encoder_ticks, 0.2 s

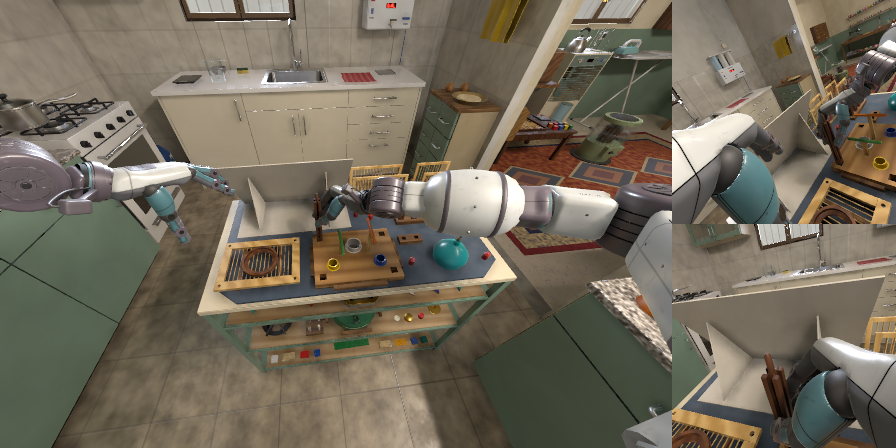R joints 94 57 -87 116 39 -36 99, 715 -87 135, 6 65 -76, 100 -10 -1, 15, tips 21 40 153, 29 75 155, 6 75 155. L joints 115 72 -90 122 90 -36 10, 646 181 280, 8 -29 -95, -72 65 -25, 119, tips 21 14 152, 30 -130 154, 6 -130 154. Torso joints 450. Base. Head -14 46. Camera 209 -19 628, 68 -16 -72, -24 -97 0
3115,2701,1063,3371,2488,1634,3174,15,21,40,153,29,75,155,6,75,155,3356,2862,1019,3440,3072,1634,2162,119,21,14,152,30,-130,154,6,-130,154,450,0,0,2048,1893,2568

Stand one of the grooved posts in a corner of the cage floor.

3106,2699,1064,3367,2480,1638,3176,0,22,54,149,29,64,152,6,70,152,3356,2862,1019,3440,3071,1634,2162,119,21,14,152,30,-130,154,6,-130,154,450,0,0,2048,1893,2568
